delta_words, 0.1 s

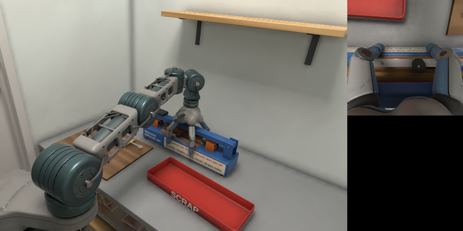R 90 531 856, 0 100 0, -13 0 99, 139, tips 0 -79 158, 80 0 159, 0 79 159, -79 0 159. Base. Camera 587, 3 44 90, 100 -6 0

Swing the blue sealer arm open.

R left 9 near 12 cw 6 close 15t500553496i419500482m500421483r580500483 B500500500
